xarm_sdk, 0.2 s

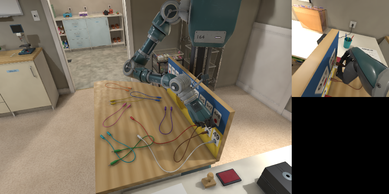R 360 59 174, -22 44 -87, 89 45 0, 1, tips 18 35 106, 19 56 108, 7 45 63, -10 43 56, -22 42 51. Base. Camera 963 -47 689, -80 -24 -55, -26 96 -4
arm.set_servo_cartesian([359.8, 58.7, 174.2, -179.9, -29.6, 116.7])
arm.set_gripper_position(7)
arm.move_thumb(18.0, 34.9, 106.2)
arm.move_index(18.7, 56.5, 108.0)
arm.move_middle(6.8, 44.8, 62.9)
arm.move_ring(-9.7, 42.6, 56.5)
arm.move_little(-22.1, 42.2, 51.0)
base.move(0.0, 0.0, 0.0)

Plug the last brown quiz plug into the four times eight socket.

arm.set_servo_cartesian([357.3, 62.7, 175.9, -179.9, -29.7, 116.8])
arm.set_gripper_position(0)
arm.move_thumb(18.6, 39.2, 104.2)
arm.move_index(18.7, 52.3, 105.9)
arm.move_middle(6.8, 44.5, 63.3)
arm.move_ring(-10.7, 42.6, 55.8)
arm.move_little(-21.6, 41.9, 51.4)
